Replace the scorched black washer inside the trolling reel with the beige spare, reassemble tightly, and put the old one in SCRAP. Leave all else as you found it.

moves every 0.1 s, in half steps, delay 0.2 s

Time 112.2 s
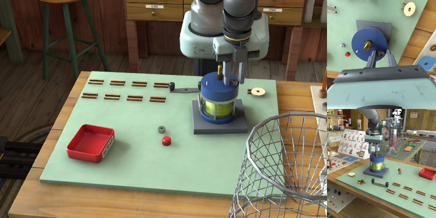C537 R534682515500600500599500516029e536594601

hold
hold
R500500500500496500500
R500500500500488500500
R500500500500472500500
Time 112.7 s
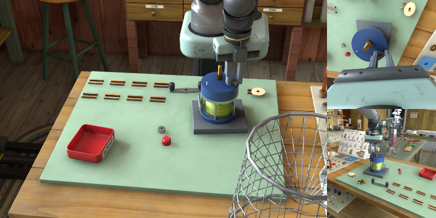C537 R534682515500600500599500516019e536594601

R500500500500452500500
R500500500500430500500
R500500500500410500500
R500500500500400500500
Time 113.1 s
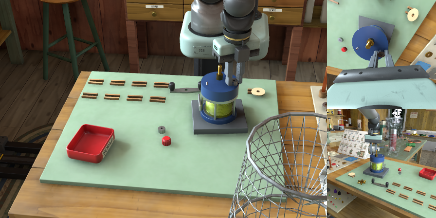C537 R534682515500600500593500536019e535594601

R500500500501396502500
R500500500501394502500
R500500500500396500500e472502499
R500500500500396500500
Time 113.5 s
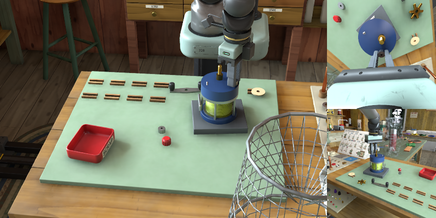C537 R534682515500600500536500593019e530594600

R500500500500396500500
R500500500500394500500
R500500500500396500500
R500500500500396500500
